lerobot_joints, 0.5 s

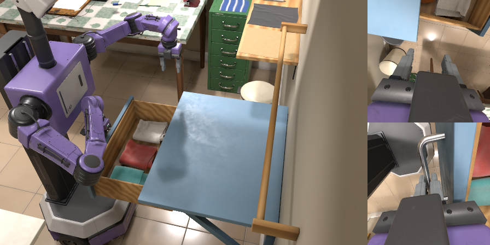R joints 69 20 80 136 -79 -114 66, 206 -8 705, 2 0 -100, 100 -1 2, 12. L joints 88 64 113 109 -28 -143 12, 459 288 931, 0 0 -100, -100 2 0, 61. Torso joints 598. Base. Camera 867 -971 1865, -20 69 -70, 97 25 -3
{"right_j1.pos": 69.5, "right_j2.pos": 20.1, "right_j3.pos": 80.3, "right_j4.pos": 136.4, "right_j5.pos": -78.7, "right_j6.pos": -114.0, "right_j7.pos": 65.6, "right_grip.pos": 12, "left_j1.pos": 88.3, "left_j2.pos": 64.0, "left_j3.pos": 112.8, "left_j4.pos": 109.4, "left_j5.pos": -27.5, "left_j6.pos": -142.7, "left_j7.pos": 11.5, "left_grip.pos": 65, "t1.pos": 598.4, "forward.pos": 0.0, "left.pos": 0.0, "turn_left.pos": 0.0}

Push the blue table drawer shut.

{"right_j1.pos": 69.5, "right_j2.pos": 20.1, "right_j3.pos": 80.3, "right_j4.pos": 136.3, "right_j5.pos": -78.7, "right_j6.pos": -114.0, "right_j7.pos": 65.4, "right_grip.pos": 7, "left_j1.pos": 88.3, "left_j2.pos": 64.0, "left_j3.pos": 112.8, "left_j4.pos": 109.5, "left_j5.pos": -27.5, "left_j6.pos": -142.7, "left_j7.pos": 11.5, "left_grip.pos": 65, "t1.pos": 598.3, "forward.pos": 0.1, "left.pos": 0.0, "turn_left.pos": 0.0}
